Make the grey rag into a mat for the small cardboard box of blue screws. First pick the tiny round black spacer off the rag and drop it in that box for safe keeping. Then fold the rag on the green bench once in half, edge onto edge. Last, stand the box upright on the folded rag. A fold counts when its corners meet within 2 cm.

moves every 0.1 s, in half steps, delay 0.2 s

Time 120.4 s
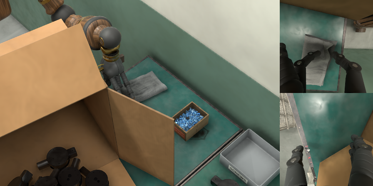C552 R330837382500600500576500565126t500425645i523574647m500574647r477574647e292785458 L449841529493599488440505580029t500524645i523398629m500477646r477400631e402813597

L502488502r500497498
hold
Lr500497497
hold
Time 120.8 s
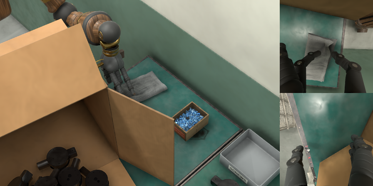C552 R330837382500600500576500565126t500425645i523574647m500574647r477574647e292785458 L450837529495599485440509580028t500524645i523398629m500478646r477400631e404812600

L500500500498498500500t500497500m500504500
L500500500498488502500m500505499r500500501
L498500500498476502500t500488496i500504504m500518493r500504504
L498502498496470502500t500498499i500499500m500504499r500501500
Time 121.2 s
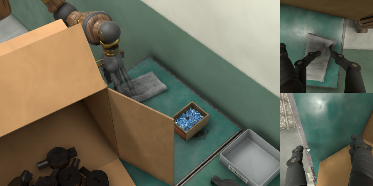C552 R330837382500600500576500565126t500425645i523574647m500574647r477574647e292785458 L450837529495599484440509579027t500523645i523398629m500478646r477398629e404812600

L498502498496466504500t500489497i500504503m500514495r500502502
L498502498496466504500t500504502i500499498m500493504r500498498
L498502498496466504500t500503502i500497497m500493503r500496496
L496502498496464504500i500496496r500496497
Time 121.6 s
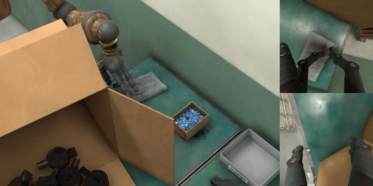C552 R330837382500600500576500565126t500425645i523574647m500574647r477574647e292785458 L450837529497598480422510562006t500515643i523401632m500491643r477401632e403813602

L496502498496464504500r500496496
L496502498496466504500i500496496r500497497
L498502498496466502500i500496496r500499499
L498500498496466502500i500494494
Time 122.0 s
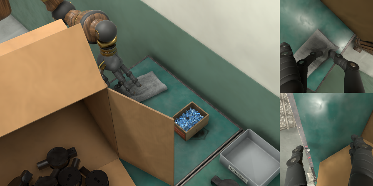C552 R330837382500600500576500565126t500425645i523574647m500574647r477574647e292785458 L449838528500597477408509538018t500519645i523402633m500483646r477398630e401814604

L498500498496466504500i500496496
L498502498496466504500
L498502498496466504500
L498502498496466504500
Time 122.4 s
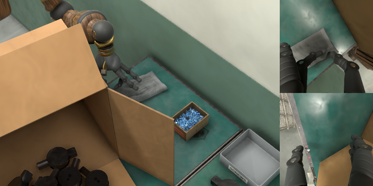C552 R330837382500600500576500565126t500425645i523574647m500574647r477574647e292785458 L449838527504597474401507512019t500519645i523402633m500483646r477397629e399815606

L496502498496466502500
L496502498496466502500
L496502496496466504500i500496496
L498502496496466504500
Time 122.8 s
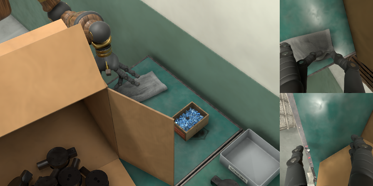C552 R330837382500600500576500565126t500425645i523574647m500574647r477574647e292785458 L448839527509596473401505486019t500519645i523402633m500483646r477397629e396816606

L498500498496466504500
L498500498496468504500
L498500498498474502500
L498500500498486500500i500496496
